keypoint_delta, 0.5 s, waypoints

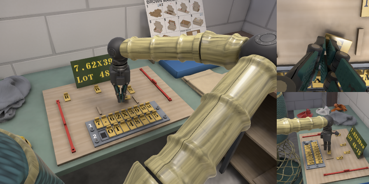R -66 569 705, 0 100 0, 99 0 13, 5. Base. Camera 632, 1 61 79, 100 -2 0

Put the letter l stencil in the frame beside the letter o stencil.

R450480399508500514493500487 B500500500
